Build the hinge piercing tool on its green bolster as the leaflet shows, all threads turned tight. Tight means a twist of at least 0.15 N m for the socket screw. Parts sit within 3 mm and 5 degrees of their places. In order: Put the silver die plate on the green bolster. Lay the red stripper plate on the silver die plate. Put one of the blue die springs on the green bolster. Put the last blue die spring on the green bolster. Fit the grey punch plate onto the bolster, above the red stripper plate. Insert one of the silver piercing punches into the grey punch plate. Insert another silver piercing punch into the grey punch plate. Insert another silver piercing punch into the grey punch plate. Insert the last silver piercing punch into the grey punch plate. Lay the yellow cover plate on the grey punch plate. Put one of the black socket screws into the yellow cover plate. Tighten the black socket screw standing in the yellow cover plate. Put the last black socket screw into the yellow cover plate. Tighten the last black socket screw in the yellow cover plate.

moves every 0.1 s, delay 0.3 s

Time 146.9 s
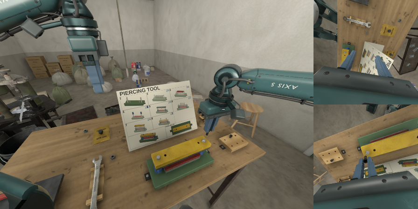C531 R549578326501600500406501466011e605520277 L457532327500600500463500593058e396506293

R499509500
R500503500500500500500
hold
R500500500
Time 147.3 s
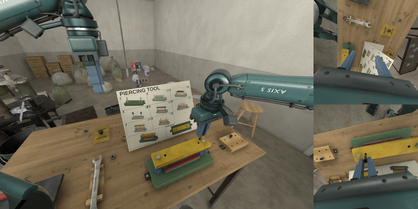C531 R544583324500600500408500460011e604522279 L457532327500600500463500593058e396506293

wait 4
R500501500
R500504501
R500506501
R501506501
R501505500
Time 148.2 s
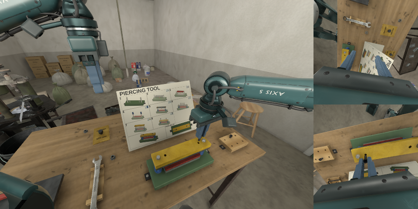C531 R544583324500600500409500460011e604522279 L457532327500600500463500593058e396506293

R500505500
R500505500
R500505500
R500506500
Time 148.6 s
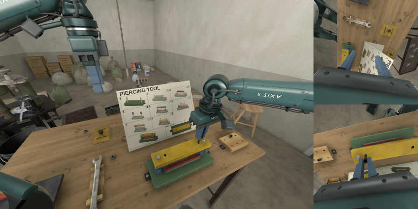C531 R544586324500600500409500460011e604524279 L457532327500600500463500593058e396506293

R500506500
R500506500
R500505500
R500505500
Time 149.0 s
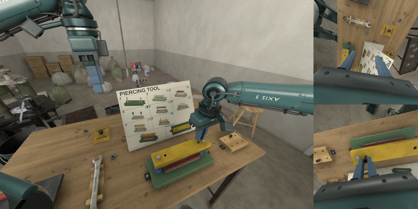C531 R544588324500600500408500460011e604525279 L457532327500600500463500593058e396506293

R500505500
R500505500
R500505500
R500504500
